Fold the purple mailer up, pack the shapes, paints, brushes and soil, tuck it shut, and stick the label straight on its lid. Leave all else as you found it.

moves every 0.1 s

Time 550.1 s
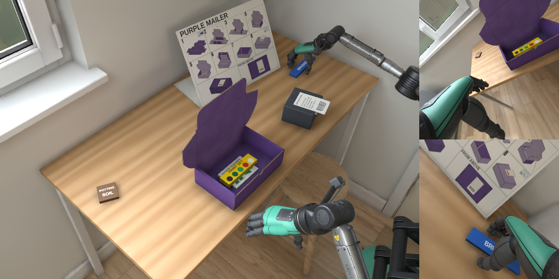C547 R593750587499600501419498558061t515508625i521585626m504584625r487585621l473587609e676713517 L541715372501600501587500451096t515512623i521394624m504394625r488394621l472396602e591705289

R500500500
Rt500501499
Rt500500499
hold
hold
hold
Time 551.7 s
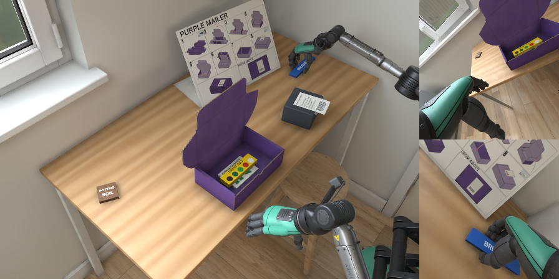C547 R593749587499600501419498558038t515520625i521572626m504572625r487573622l472571609e676713517 L541715372501600501587500451096t515512623i521394624m504394625r488394621l472396602e591705289

Rt500505500i500494500m500495500r500495500l500495500
Rt500505500i500494500m500495500r500495500l500495500
Rt500501500i500499500m500494500r500495500l500496500
Rt500506499i500497499m500499499r500494500l500498500
Rt500513497i500494498m500498498
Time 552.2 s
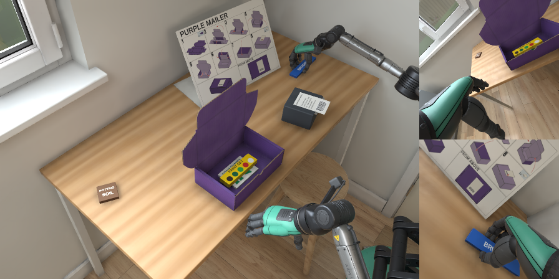C547 R593749587499600501419498558032t515521625i521568626m504568626r487565622l472565609e676713517 L541715372501600501587500451096t515512623i521394624m504394625r488394621l472396602e591705289

Rt501520495i500491498m500497498
hold
Rt501519495i499490497m500495498r501496499l500499500
Ri499489497
hold
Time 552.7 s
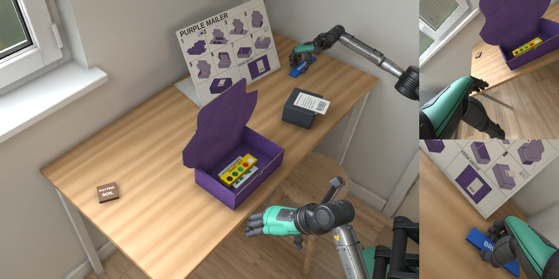C547 R593749587499600501419498558030t516524624i521568625m504568625r488565622l472564609e676713517 L541715372501600501587500451096t515512623i521394624m504394625r488394621l472396602e591705289

Rm500495499
hold
R501497500
R501484500
R500468500
R500456499
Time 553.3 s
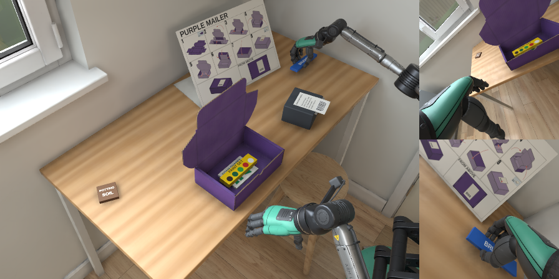C547 R593740587499600501419498558030t516524624i521568625m504568625r488563621l472564609e675711518 L541715372501600501587500451096t515512623i521394624m504394625r488394621l472396602e591705289

R500453497
R498457489500501500500t499518495
R493466478
R489479464
R486491453
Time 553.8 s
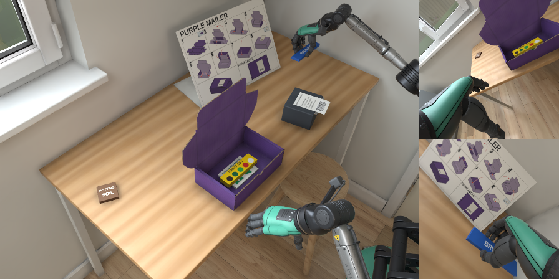C547 R590723575498600502419498559030t515524624i521568625m504568626r488563622l472564609e675706518 L541715372501600501587500451096t515512623i521394624m504394625r488394621l472396602e591705289

R485498447499501500500e515502501
R484499445e510499501
R484499444499501500500
R483500444
R483500445499501500500
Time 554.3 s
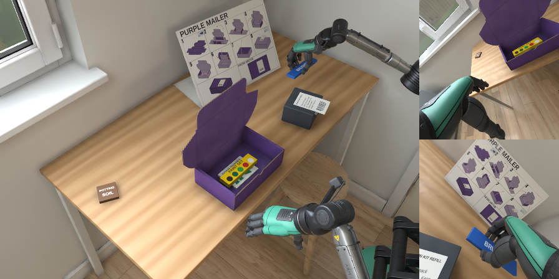C547 R581723546498600501420498560030t515524624i521568625m504568626r488563622l472564609e680707518 L541715372501600501587500451096t515512623i521394624m504394625r488394621l472396602e591705289

R483500444
R484499444
R484499445500501500500
R484499445
R483499445e472503495
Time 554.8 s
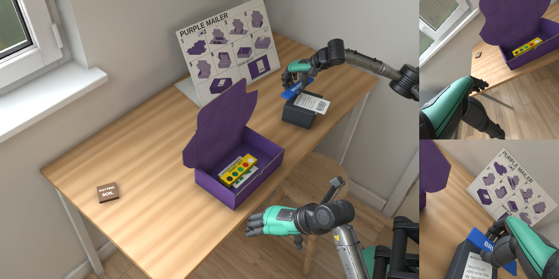C547 R574722520498600501421498562030t515524624i521568625m504568626r488563622l472564609e671711517 L541715372501600501587500451096t515512623i521394624m504394625r488394621l472396602e591705289

R483499445499501499500e469501493
R484499445
R484498445500501500500
R483499445
R481499446
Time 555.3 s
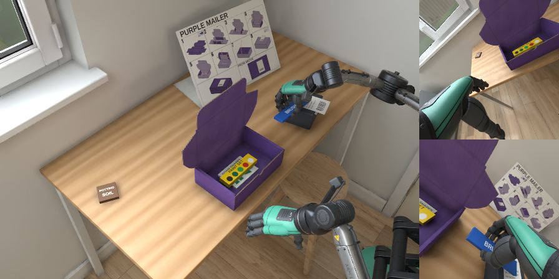C547 R565722490498600501423498563030t515524624i521568625m504568626r488563622l472564609e652712511 L541715372501600501587500451096t515512623i521394624m504394625r488394621l472396602e591705289

R478500449499501500500
R472500453e460495475
R467500456
R462501460500501500500t501517496m501494498r499498499
R458501462
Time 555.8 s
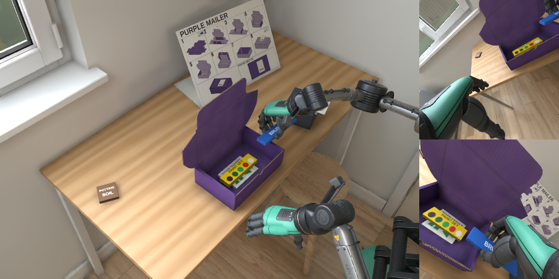C547 R547722464499600501424499565030t515524624i521568625m504568626r487563621l472564609e631710497 L541715372501600501587500451096t515512623i521394624m504394625r488394621l472396602e591705289

R456501463
R456501463500501501500e470482460
R457502464e474477459
R459504467e478481456
R467514475
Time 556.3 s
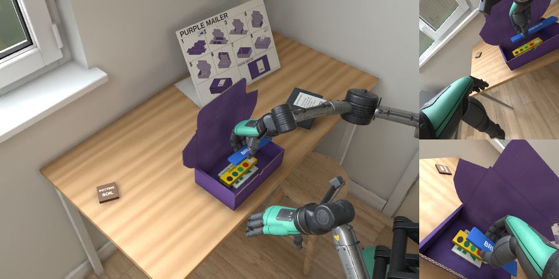C547 R524724445500600501425499566030t516524624i521568625m504568625r487563621l472564609e615701474 L541715372501600501587500451096t515512623i521394624m504394625r488394621l472396602e591705289

R477526484
R487533494
R494534500
R498528502500501501500
R500520502
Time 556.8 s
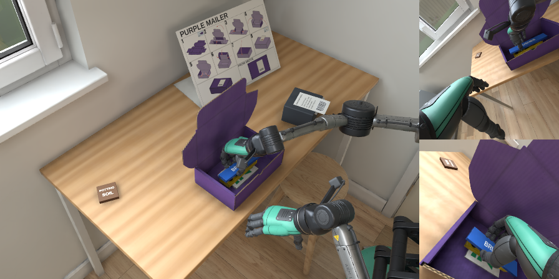C547 R519740442499600501425498566030t516524624i521568625m504568625r487563621l472564609e613707467 L541715372501600501587500451096t515512623i521394624m504394625r488394621l472396602e591705289

R500511500
hold
Rt501516496i500491498r501499500l500499500
hold
hold
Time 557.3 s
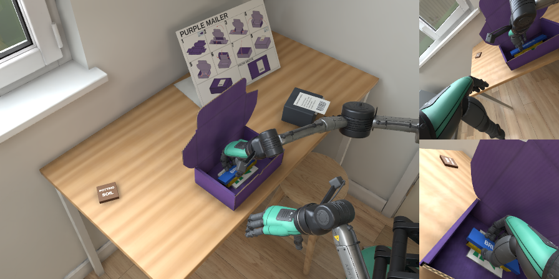C547 R519742442499600501425498566024t515528624i521566625m505568626r488562621l472563609e613708467 L541715372501600501587500451096t515512623i521394624m504394625r488394621l472396602e591705289

Rt501511497i500492498m500495498
Rt500504499i500497499m500498499
Rt500499500i500501500m500500499l500501500
Rt500498500i500502500m500501500r500502500l500502500
Rt500498500i500503500m500502500r500503500l500503500
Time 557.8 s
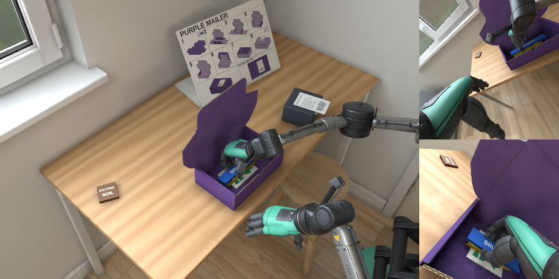C547 R519742442498600501425498566028t515526624i521567625m505569625r488563621l472564609e613708467 L541715372501600501587500451096t515512623i521394624m504394625r488394621l472396602e591705289

Rt500498500i500503500m500502500r500504500l500503500
Rt500495500i500507500m500506500r500508500l500508500
Rt500489500i500513500m500511500r500511501l500513500
Rt500489500i500513500r500512501l500516500
Ri500507500r500511500
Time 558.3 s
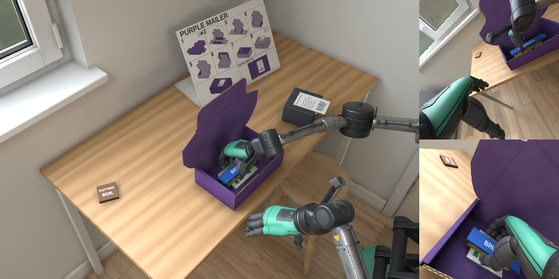C547 R519742442499600501425498566051t515515624i521581625m505580625r488576622l472580609e613708467 L541715372501600501587500451096t515512623i521394624m504394625r488394621l472396602e591705289

Ri500501500l501505500
hold
R501496500
R502481499
R503465498l500501500e498481500
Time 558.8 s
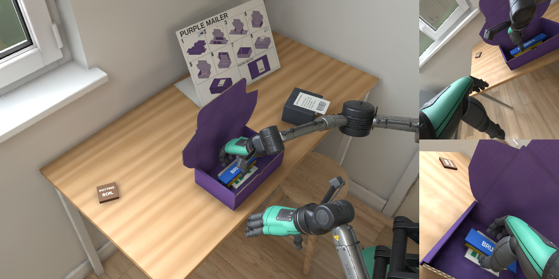C547 R520737442498600501425498566053t515513624i521581625m505581625r488582621l473583609e613707467 L541715372501600501587500451096t515512623i521394624m504394625r488394621l472396602e591705289

R505454496
R506454495
R504470496
R502489499
hold
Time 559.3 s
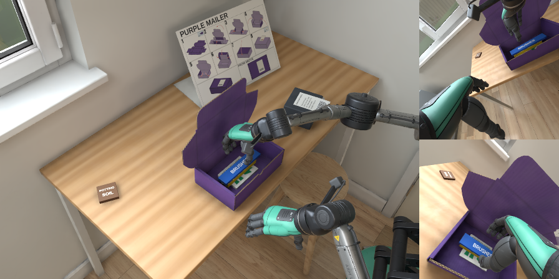C547 R522722441498600501425498566053t515513624i521581625m505581625r488582621l473584609e612698466 L541715372501600501587500451096t515512623i521394624m504394625r488394621l472396602e591705289

hold
R517497513500498500500t500501501r500498500l500498500
R534494526500497500500t501506500i500497500m500499500e518508547
R542494534499496500500t500501500i500498500m499498500e525502555
R542494533499496499500t501505500i500497500e529500550
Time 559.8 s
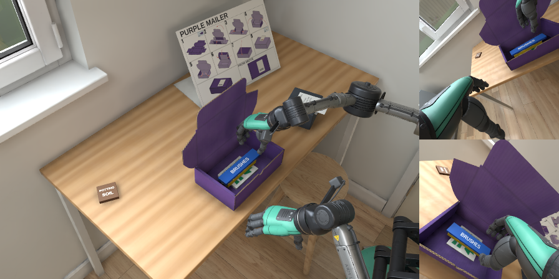C547 R535720451498600500422498563049t515516624i521579625m504580625r488580621l473582609e618700481 L541715372501600501587500451096t515512623i521394624m504394625r488394621l472396602e591705289

R542494532499496498500t500498500i500501500e530503543
R541494531500496498500t500501500i500497500m500497500r500497500l500497500e531505539
R542494530500496498500t500502500i500498500m500499500e533505536
R543493530499495499500t501510499i500494499m500497499e536505533
R544491529499495499500t500502500i500498500m500499500e539503531
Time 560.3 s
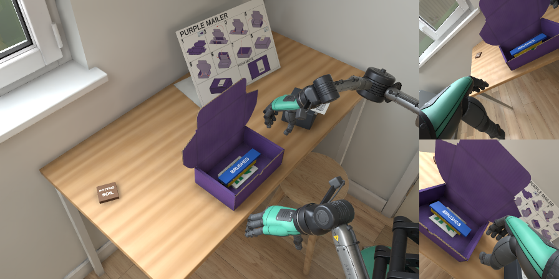C547 R556716467499600499417499556039t516522624i521575625m504577625r488577621l473579609e636703502 L541715372501600501587500451096t515512623i521394624m504394625r488394621l472396602e591705289

R545490528500495499500t500498500i500501500m500499500
R544491527500495499500
R544490526500494499500i500501500
R545490526500494498500
R545489526500494499500
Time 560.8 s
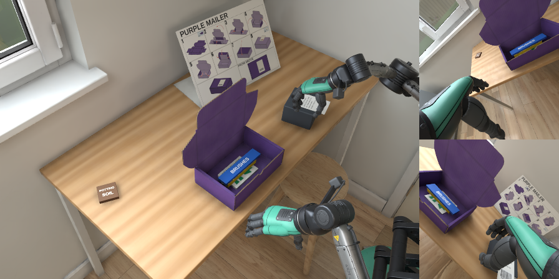C547 R577712480499600500413499549044t515518624i521576625m504577625r488577621l473579609e659704515 L541715372501600501587500451096t515512623i521394624m504394625r488394621l472396602e591705289

R545490526500494499500
R545490527500495499500
R544490527500495499500e561489504
R541490524500495499500
R526493515
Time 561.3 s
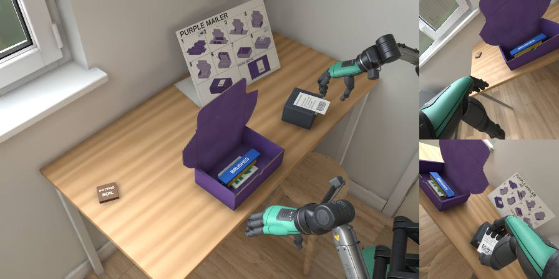C547 R602706494499600500408499539044t515518624i521576625m504577625r488577621l473579609e690700518 L541715372501600501587500451096t515512623i521394624m504394625r488394621l472396602e591705289

R510498505
R500500500500499500500
hold
hold
B500501499
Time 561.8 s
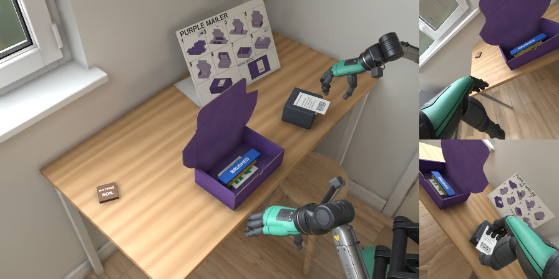C547 R603706495499600500408500538044t515518624i521576625m504577625r488577621l473579609e693699518 L541715372501600501587500451096t515512623i521394624m504394625r488394621l472396602e591705289

B502507496
B504519489
B508533481
B511545475
B513553470
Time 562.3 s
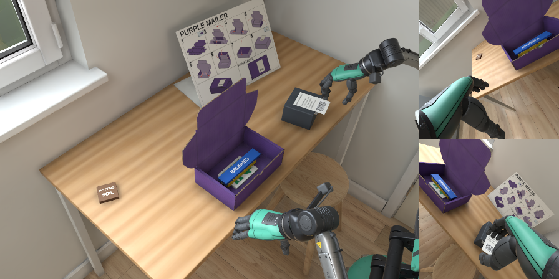C547 R600706487499600500410500544044t515518624i521576625m504577625r488577621l473579609e692699507 L531715369501600500584500446096t515512623i521394624m504394625r488394621l472396602e579705283

B514558467
B515559465
B515557466
B513552470
B511544476
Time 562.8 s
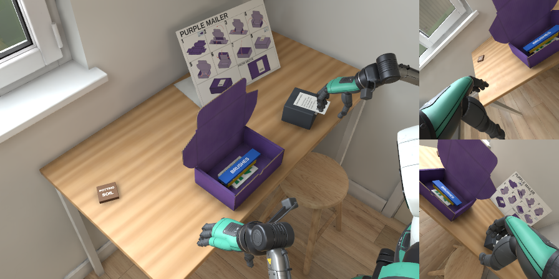C547 R594706472500600500416500554044t515518624i521576625m504577625r488577621l473579609e688699481 L511715363501600501577500436096t515512623i521394624m504394625r488394621l472396602e548705273

B507532482
B504517490
B503507496
B507506496
B514511493
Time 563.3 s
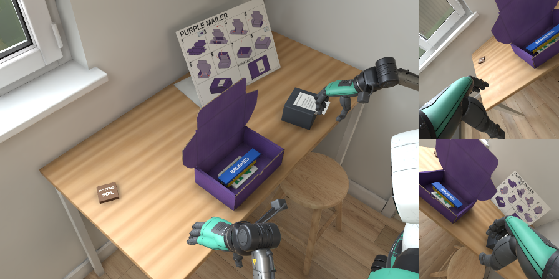C547 R592706470499600500418499557044t515518624i521576625m504577625r488577621l473579609e685699474 L506714364500600500575500434096t515512623i521394624m504394625r488394621l472396602e537705271

R497500499 B522517490
R496500499500500499500 B528522488
B532525485
B535527483
R501500500 B536527483
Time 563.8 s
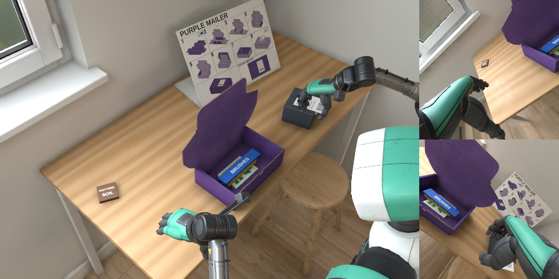C547 R577706472500600500421500561044t515518624i521576625m504577625r488577621l473579609e672699471 L486715370501600500571500430096t515512623i521394624m504394625r488394621l472396602e515705276

B535527484
R500500500 B531525485
B526521487
B520516491
B513510494
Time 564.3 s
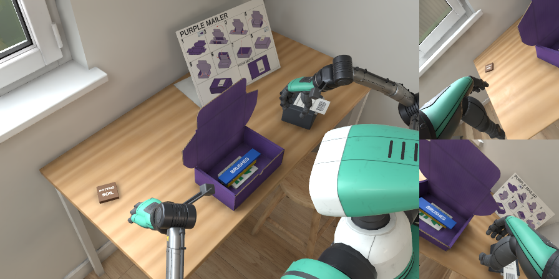C547 R566706474500600500424500565044t515518624i521576625m504577625r488577621l473579609e659699469 L470715377501600500568499427096t515512623i521394624m504394625r488394621l472396602e492705282

hold
hold
hold
hold
hold
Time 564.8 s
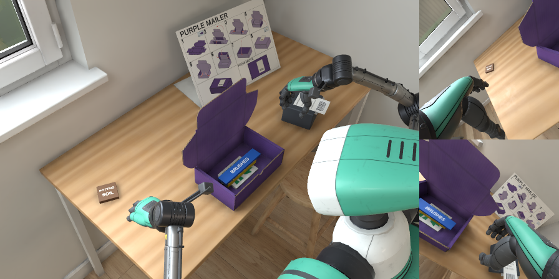C547 R565706475500600500424500565044t515518624i521576625m504577625r488577621l473579609e658699469 L469715377501600500568500426096t515512623i521394624m504394625r488394621l472396602e490705282

hold
hold
L498500502t500498501m500501500r500501500
L486502516500504500500t500492501i500504501m500505500r500506500l500503502
L472505532500507500500
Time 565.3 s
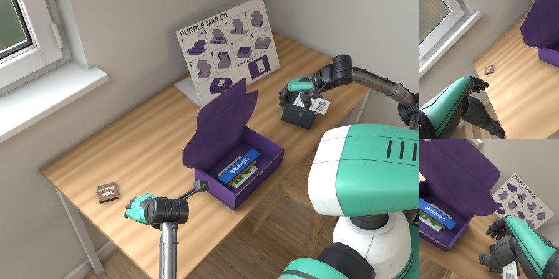C547 R565706474500600500424500565044t515518624i521576625m504577625r488577621l473579609e658699469 L465716382501600500565499424096t515509624i520397625m504397625r488397621l472397603e489706285

L465507540501508501500t500494501i500505501m500505500r500506500l500503502
L464507541501508501500t500497501i501505500m500505500l501504502
L465505540501509501500t500497502i500503501m500501500
L465505540501509501500t500502500i500501500m500502500l500501501e491501541
L464506540501508502500t500502500i500501500
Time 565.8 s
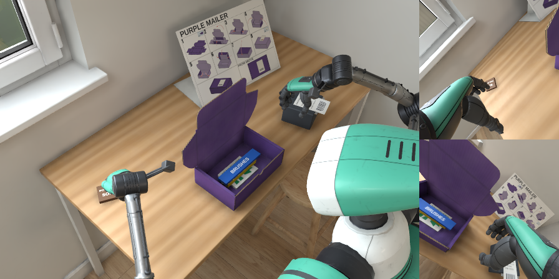C547 R565706475500600500424500565044t515518624i521576625m504577625r488577621l473579609e658699469 L447720403501600500552499415087t515504625i521402626m504401625r488401621l472402606e482711308

L463506540501508502500t500493501i500506500m500504500
L464506540502508502500t500502499i500500499m500501500
L465506540502508502500t500499500i500499500m500501500
L467508537501508502500t500492501i500504501m500503500
L471513532501507502500t500502499i500499500m501500500
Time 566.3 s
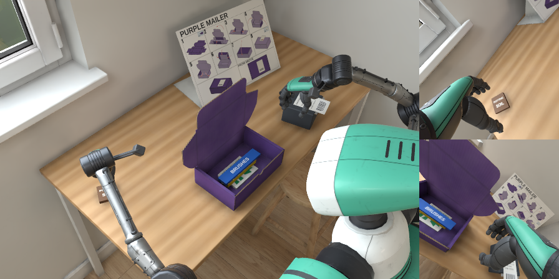C547 R565706475500600500424500565044t515518624i521576625m504577625r488577621l473579609e658699469 L429724424501600501539500408078t515499626i521406626m504405625r488402621l472401605e482707334

L480522522501504502500t500496500i500503500m500501500
L488531513501502501500t500506498i500496499m500498500
L493538506501501501500
L497538502
L499525500m500499500
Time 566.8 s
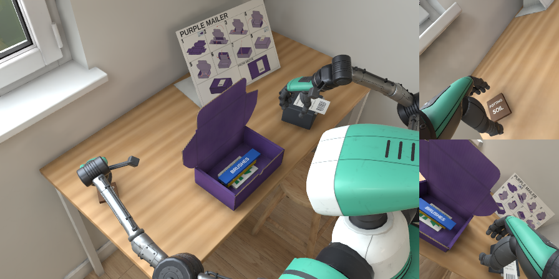C547 R565706475500600500424500565044t515518624i521576625m504577625r488577621l473579609e658699469 L424742429500600501535501406086t515504624i521403625m504403625r488402621l472401605e485710343

hold
hold
L501500499
hold
hold
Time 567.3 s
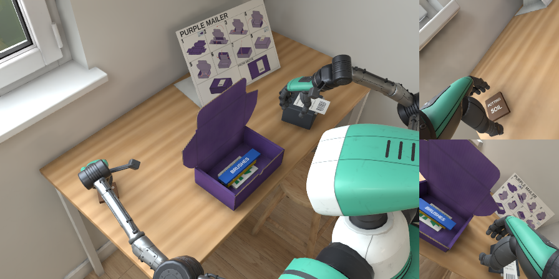C547 R565706475500600500424500565044t515518624i521576625m504577625r488577621l473579609e658699469 L424743429499600502536502407086t515504624i521403625m504403625r488402621l472401605e485712342

hold
L502500500
L504502501500501500500
L505503501
L505503501500502500500
L505503500
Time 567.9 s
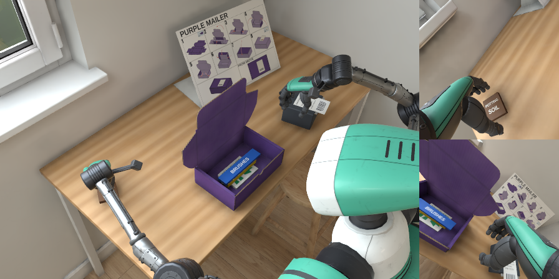C547 R565706475500600500424500565044t515518624i521576625m504577625r488577621l473579609e658699469 L426744429499600502534502406086t515504624i521403625m504403625r488402621l472401605e484713341

L505503500500501500500
L503504500
L501505500
L500506500e500499498
L500505500
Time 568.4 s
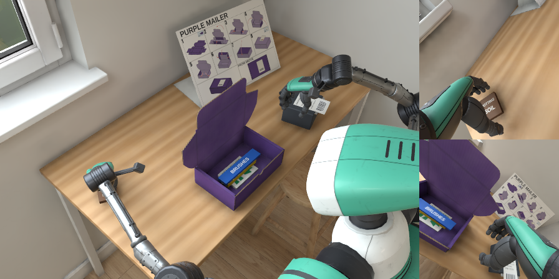C547 R565706475500600500424500565044t515518624i521576625m504577625r488577621l473579609e658699469 L427747429500600501533502406086t515504624i521403625m504403625r488402621l472401605e484714340

L499504499
L500506499
L500505500
L500505500
L500505500
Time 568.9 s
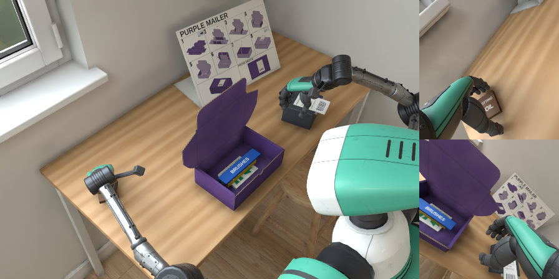C547 R565706475500600500424500565044t515518624i521576625m504577625r488577621l473579609e658699469 L427749429499600502533502406086t515504624i521403625m504403625r488402621l472401605e485715340

L500505500
L500505500
L501505500
L500499500
hold
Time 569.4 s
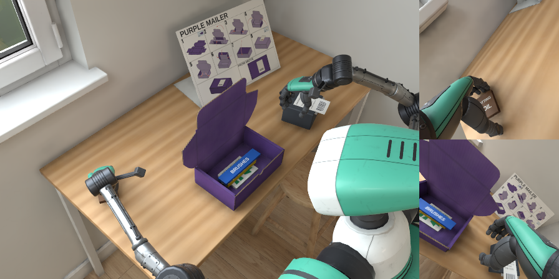C547 R565706475500600500424500565044t515518624i521576625m504577625r488577621l473579609e658699469 L427751429500600501533501406086t514504624i521403625m504403625r488402621l472401605e485716340

hold
L500500499
hold
hold
Lt500495500i500504500m500503500r500504500
Lt500494500i500505500m500505500r500506500l500501501
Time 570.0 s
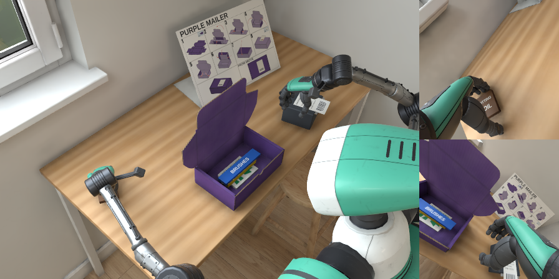C547 R565706475500600500424500565044t515518624i521576625m504577625r488577621l473579609e658699469 L427751429499600501533502406085t515504624i521404625m504403625r488402621l472401605e485716340

Lt500493500i500505500m500505500r500506500
Lt500493500i500505500m500505500r500506500l500503501
Lt500493500i500505500m500505500r500506500l500505502
Lt500493500i500505500m500505500r500506500l500505502
Lt500493500i500505500m500505500r500506500l500506501
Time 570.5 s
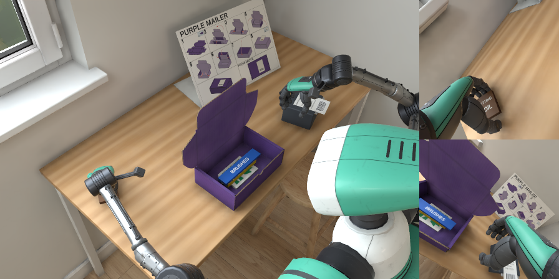C547 R565706475500600500424500565044t515518624i521576625m504577625r488577621l473579609e658699469 L427751429499600501533501406068t515495624i521412625m504412625r488412621l473409609e485716340

Lt500494500i500505500m500505500r500505500l500505501
Lt500494500i500505500m500505500r500505500l500503500
Lt500494500i500505500m500505500r500505500l499499499
Li500505500m500505500r500505500l499497498
Lt500499500i501500500m500505500r499500500
